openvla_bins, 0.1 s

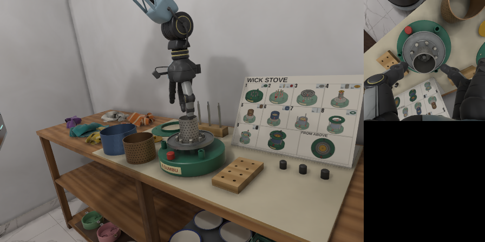R 16 -42 846, 12 95 29, -20 -27 94, 82, tips 0 -54 176, 30 125 157, 0 51 178, -30 123 159. Camera 419, -12 -95 -28

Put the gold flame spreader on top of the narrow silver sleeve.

127 121 126 128 128 128 133 128 130 128 128 128 128 128 126 128 128 128 128
